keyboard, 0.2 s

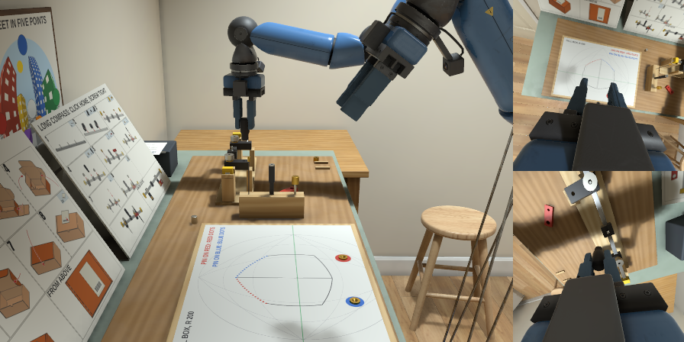R -32 313 1296, 0 100 0, -97 0 24, 22. L 135 155 750, -59 81 2, 2 0 100, 40. Base. Camera 475, 0 32 95, 100 1 0

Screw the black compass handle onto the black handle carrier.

R> a7 r6 s5 q18 x22
